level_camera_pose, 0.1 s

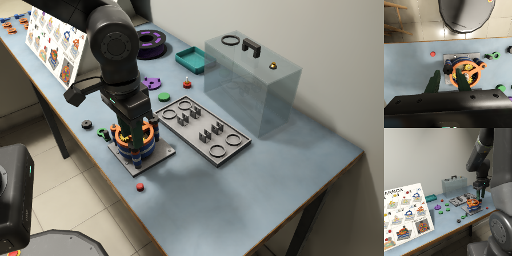R -130 459 472, 0 100 0, -65 0 76, 34. Base. Camera 567, -1 68 73, 100 1 0
R468615368500600500435500576034 B500500500

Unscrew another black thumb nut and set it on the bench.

R468616368500600500434500575034
